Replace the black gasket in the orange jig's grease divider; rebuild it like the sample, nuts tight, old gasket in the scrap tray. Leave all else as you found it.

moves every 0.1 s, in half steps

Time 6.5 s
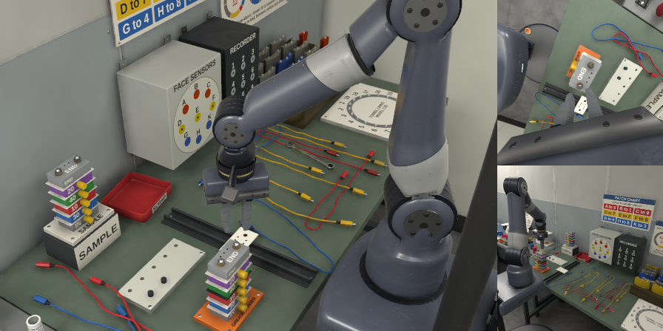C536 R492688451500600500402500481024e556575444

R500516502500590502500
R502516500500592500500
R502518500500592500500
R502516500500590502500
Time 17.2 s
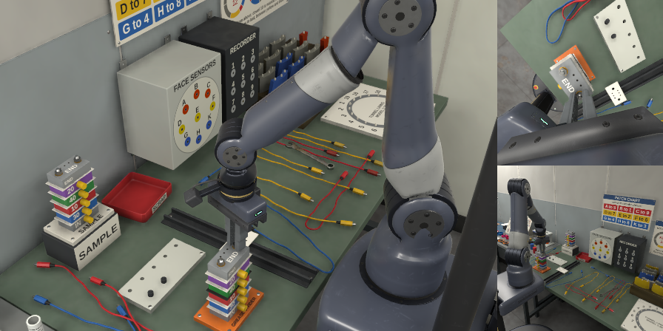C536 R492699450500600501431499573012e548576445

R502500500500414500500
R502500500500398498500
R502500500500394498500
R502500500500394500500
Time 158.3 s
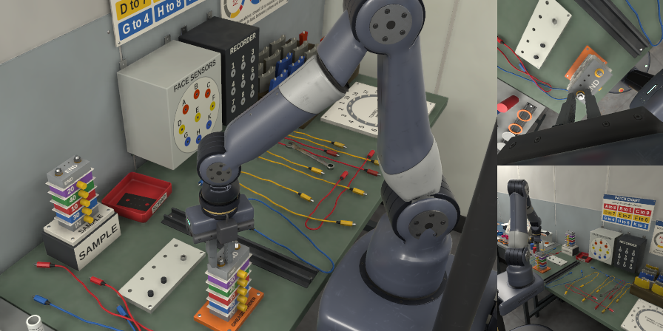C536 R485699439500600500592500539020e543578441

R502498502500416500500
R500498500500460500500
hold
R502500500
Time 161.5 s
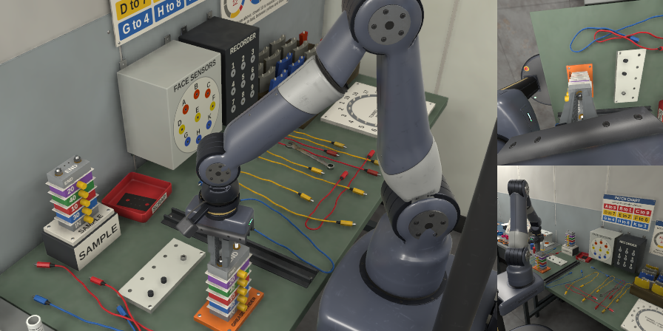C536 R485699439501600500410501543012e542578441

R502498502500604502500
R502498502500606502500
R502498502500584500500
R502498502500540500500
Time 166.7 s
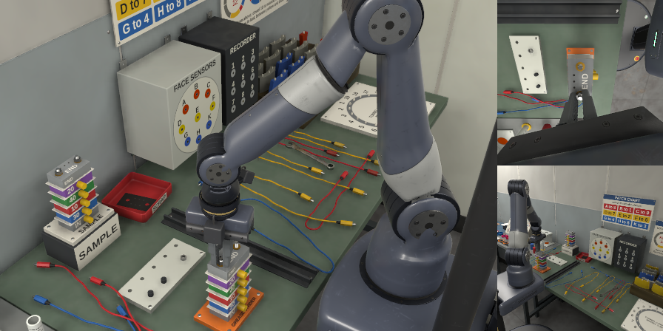C536 R485699439500600500594500465012e542578441

R500498500500606502500
R500498500500606502500
R500498500498606502500
R500498500498606502500
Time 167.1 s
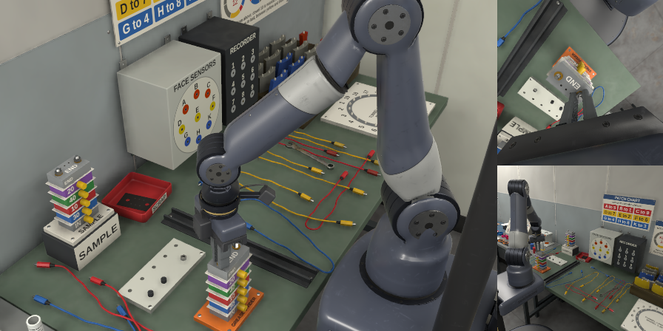C536 R485699439500600500549500413012e542578441

R500498500500608502500
R500498500500606502500
R500498500500608502500
R500498500500606502500
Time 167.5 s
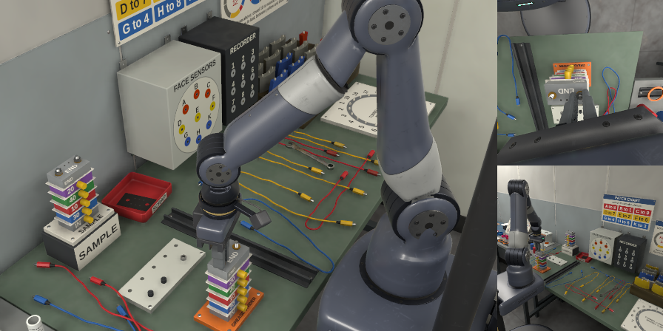C536 R485699439500600500461501408012e542578441

R500498500500606502500
R500498500500606502500
R500498500498606502500
R500498500498608502500
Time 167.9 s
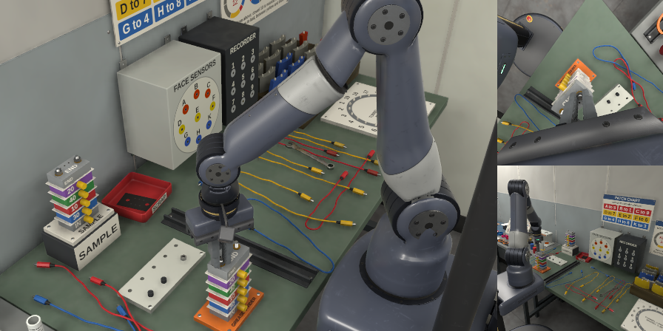C536 R485699439501600500407501464012e542578441

R500498500500606502500
R500498500500606502500
R500498500500608502500
R500498500500606502500
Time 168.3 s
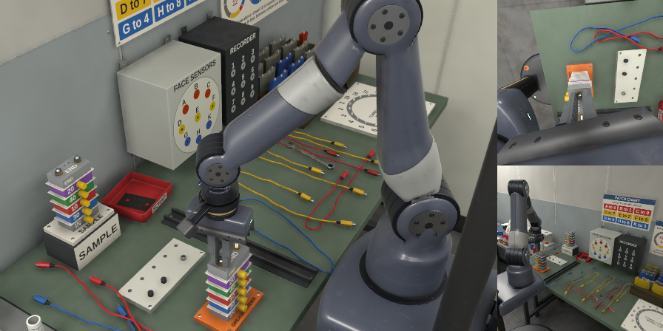C536 R485699439501600500409501542012e542578441

R500498500500606502500
R500498500500608502500
R500498500500598502500
R500498500500560502500
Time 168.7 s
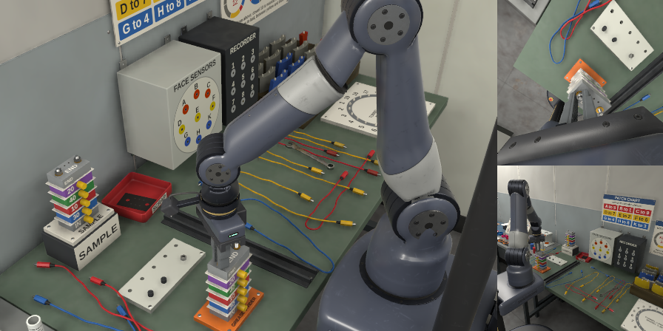C536 R485699439501600500461500592012e542578441

R500498500500522502500
hold
hold
R500498500500500502510
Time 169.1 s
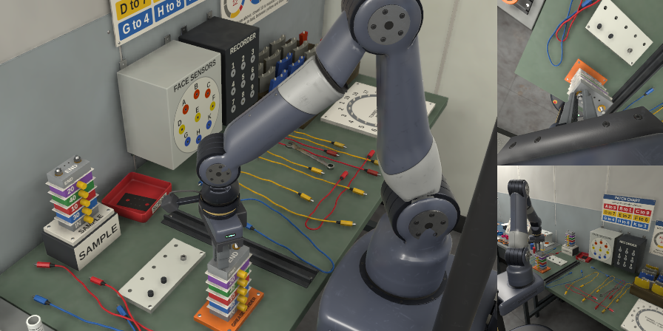C536 R485699439500600500466500594012e542578441

R500498500500500502508
hold
hold
R502500502500492500500
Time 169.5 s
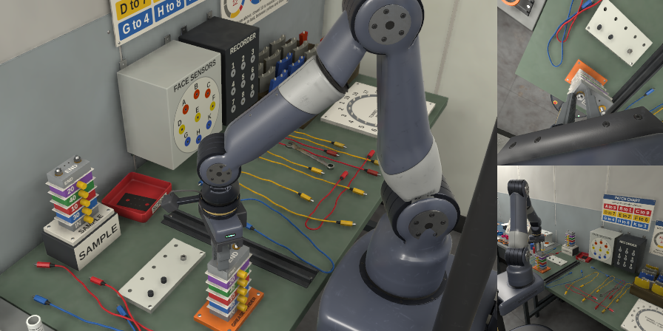C536 R485699439500600500465500594020e542578441

R502500502500456500500
R502500502500418500500
R502500500500400500500
R502498500500396500500
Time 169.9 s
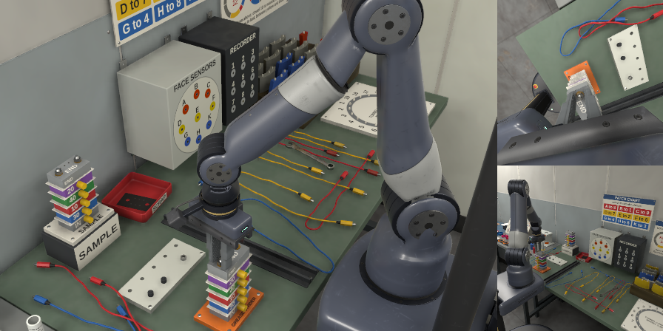C536 R485699439500600500418500557020e542578441

R502498500502396500500
R502498502502396500500
R502500500500394498500
R502500500500394498500
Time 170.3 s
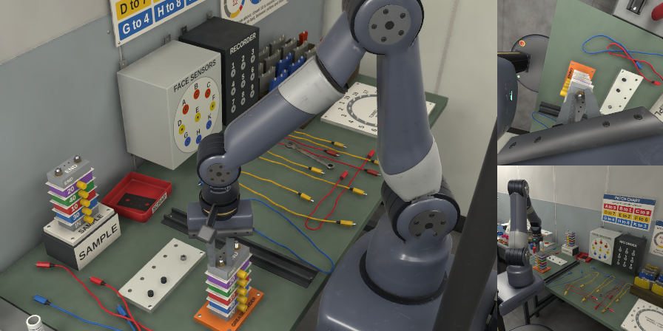C536 R485699439500600500400500492020e542578441

R502500502500396500500
R502498502500398500500
R502498500500396500500
R500500500500396500500
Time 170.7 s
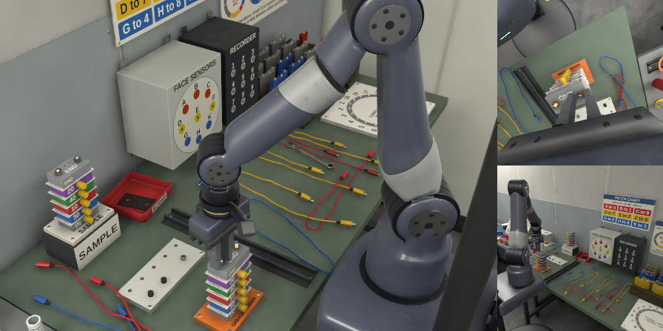C536 R485699439500600500444500417020e542578441

R500500500500398500500
R502498502500396500500
R502498502502398500500
R502500500502404500500
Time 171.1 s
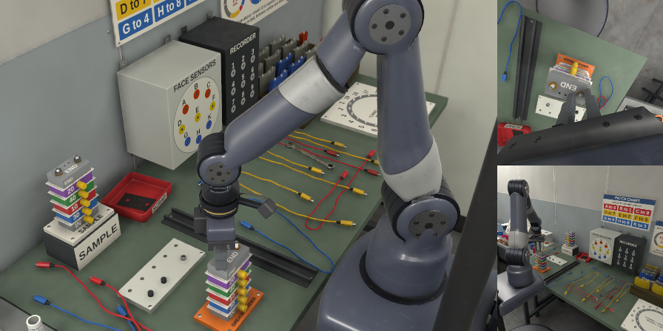C536 R485699439500600500517500401020e542578441

R502500500500438500500
hold
hold
R502498500500500500480
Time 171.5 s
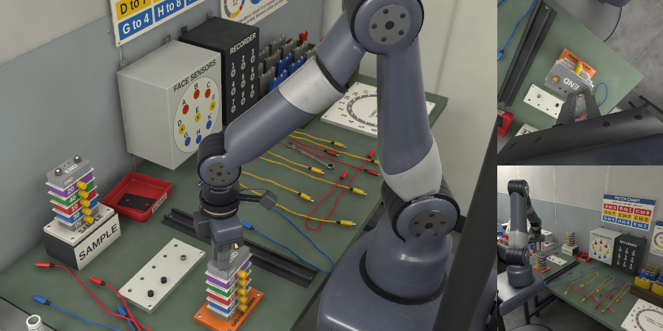C536 R485699439500600500535500406018e542578441

hold
hold
hold
R500500500500506500500
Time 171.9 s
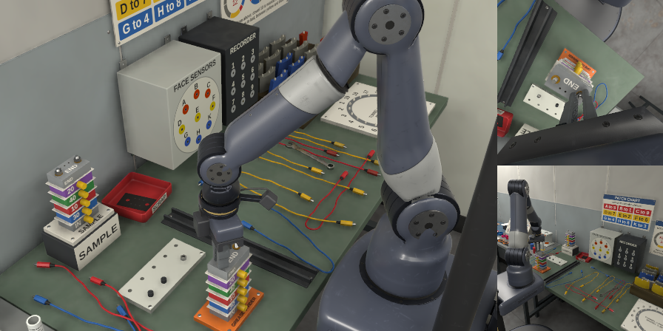C536 R485699439500600500534500406012e542578441

R500500500500530500500
R500500500500554500500
R500500500500566500500
R500500500500564500500
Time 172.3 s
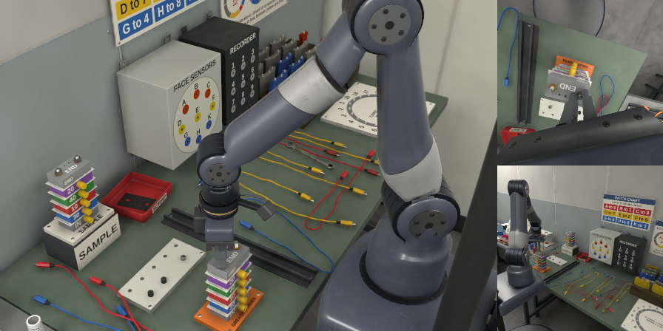C536 R485699439500600500501500400012e542578441

R500500500500540502500
R500500500500516502500
hold
hold
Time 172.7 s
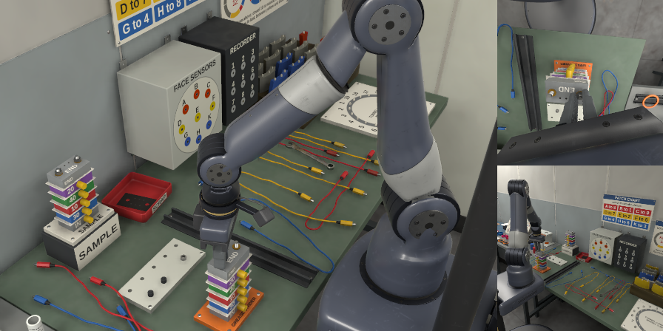C536 R485699439500600500482500402012e542578441

R500500500498542500500
R500500500498586500500
R500500500500602502500
R500500500500596502500
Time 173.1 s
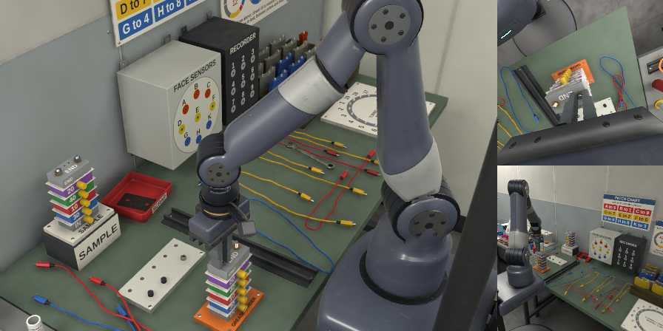C536 R485699439500600500437500422012e542578441

R500500500500560502500
R500500500500522502500
hold
hold
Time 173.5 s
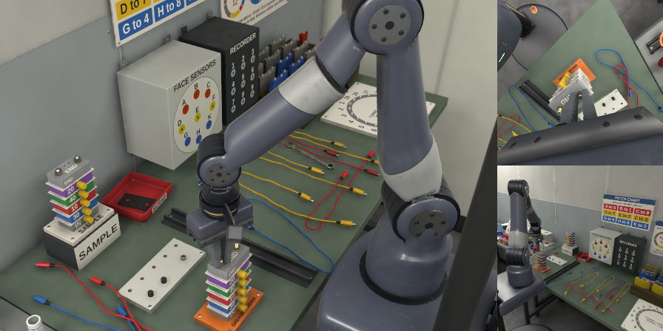C536 R485699439500600501418500443012e542578441

R500500500498542500500
R500500500498586502500
R500500500500602502500
R500500500500598502500
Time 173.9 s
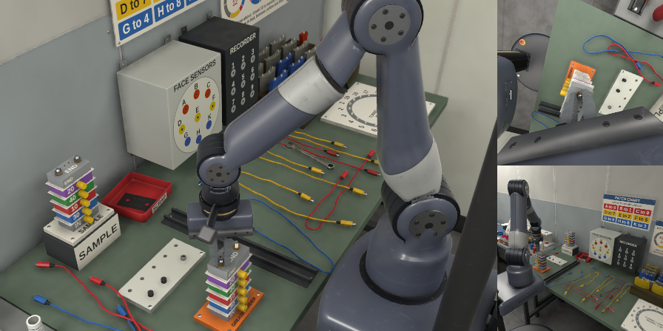C536 R485699439500600500400500490012e542578441

R500500500500560502500
hold
hold
hold
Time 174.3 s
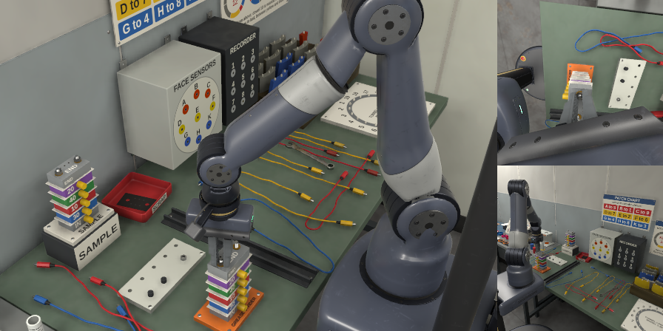C536 R485699439500600500401500517012e542578441

R500500500500540500500
R500500500498578502500
R500500500498592502500
R500500500500594502500
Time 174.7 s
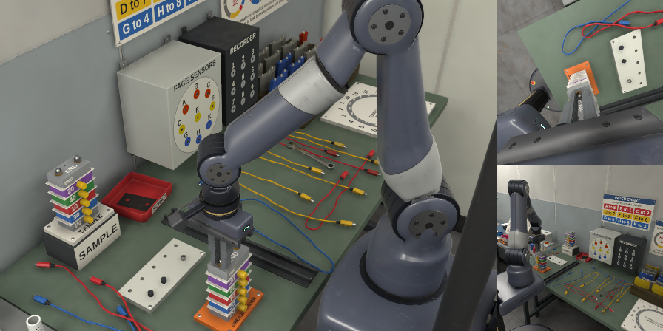C536 R485699439500600500424500565012e542578441

R500500500500592500500
R500500500500586500500
R500500500500556502500
R500500500500522502500
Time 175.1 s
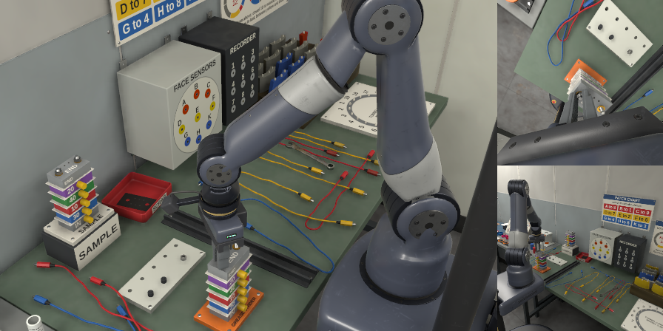C536 R485699439500600500463500593012e542578441

hold
hold
R500500500500500500510
R500500500500500500508
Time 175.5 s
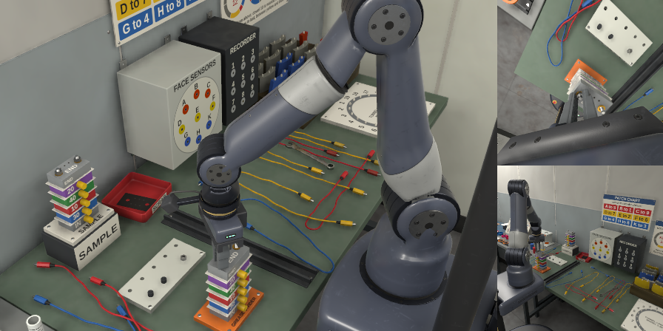C536 R485699439500600500465500594017e542578441

hold
hold
R504492503
R504478503
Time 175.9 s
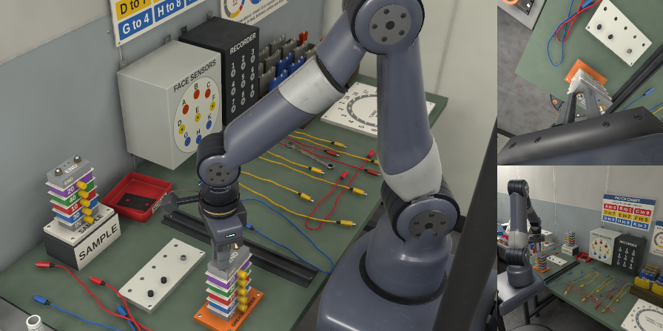C536 R485698439500600500465500594020e542578441

R499470506500488500504
R493470515500466500500
R487476526500440500500
R482490533500420500500
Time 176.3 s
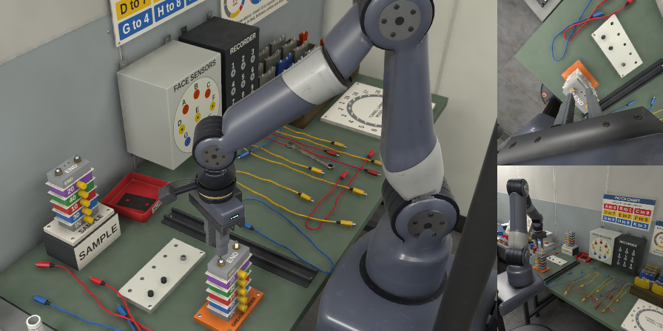C536 R483693443500600500437500577024e546577442

R480498539500406498500
R478500543500398500500
R478500541500398500500
R478500541502398500500
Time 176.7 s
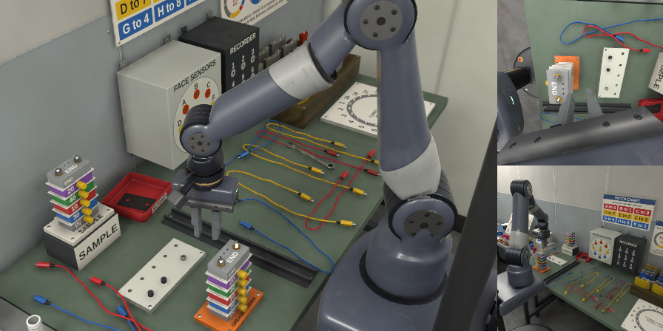C536 R478693451500600500403500522024e542578445

R478498541502398500500
R478498541500398500500
R478500541500400500500
R478500541502398500500
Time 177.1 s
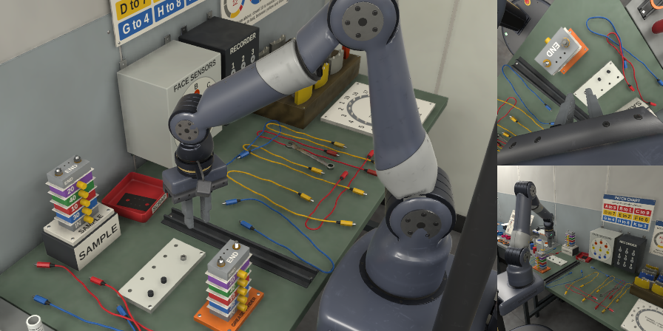C536 R472693461500600500420500440024e537580449

R478500541502398500500
R478500541500398498500
R479506539500400498500
R479514539502400500500
